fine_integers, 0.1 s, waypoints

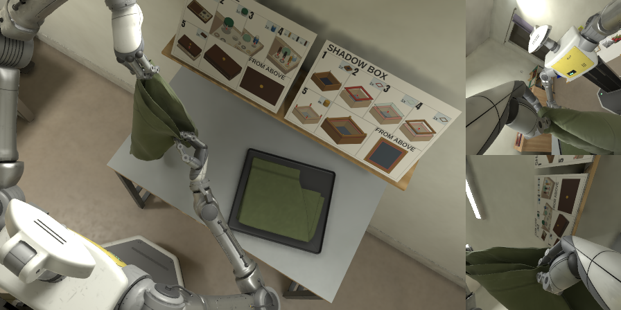R 510 -16 1196, 1 87 50, 100 -1 0, 0, tips 18 47 131, 26 61 135, 6 60 135, -11 55 131. L 526 64 1499, 11 -36 -92, 87 49 -9, 0, tips 18 -46 132, 18 -60 135, 6 -59 134, -11 -54 131. Base. Camera 158 -307 2322, 33 10 -94, 50 -86 8
50973,-1573,119589,-8234,-8122,-14215,0,1829,4739,13119,2576,6078,13519,603,5955,13465,-1101,5530,13144,52554,6387,149851,14056,24610,-3871,0,1801,-4633,13227,1820,-6037,13545,650,-5895,13444,-1084,-5433,13129,0,0,0

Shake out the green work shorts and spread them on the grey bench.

51028,-2649,120211,-8606,-8626,-13979,0,2032,6819,12050,2188,4318,12748,579,5098,13057,-1103,5520,13144,52588,6897,149931,12916,25220,-3738,0,2101,-7130,11927,2110,-4109,12745,597,-5149,13100,-1087,-5606,13131,-1,-69,6
